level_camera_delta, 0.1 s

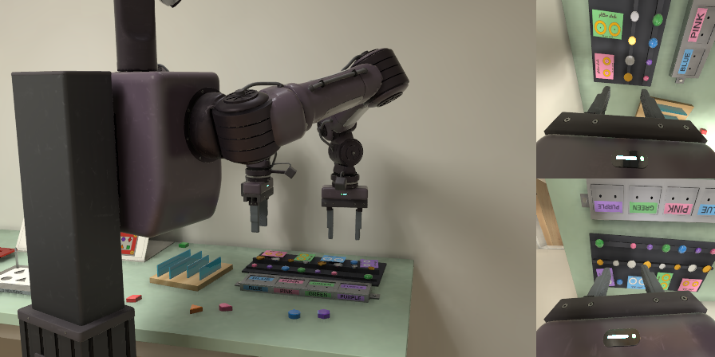R 184 387 1343, -1 100 0, -99 -1 16, 55. L -28 387 1440, 0 100 0, -31 0 -95, 55. Base. Camera 497, 0 18 98, 100 1 0

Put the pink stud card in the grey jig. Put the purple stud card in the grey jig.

R541503529500500499500 L533502522500500500500 B500500500
